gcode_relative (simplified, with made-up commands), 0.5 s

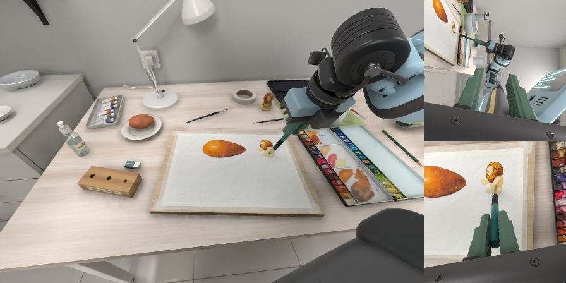R 451 -320 166, 30 -6 -95, -19 -98 1, 11. L 364 241 312, 26 -96 -6, -19 -11 98, 32. Base. Head -21 45. Camera 230 -29 437, 66 -25 -71, -36 -93 0

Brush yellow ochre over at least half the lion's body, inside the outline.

T1 G91 G1 X12.0 Y-10.1 Z-0.7 A0.0 B0.0 C0.0 S0.0
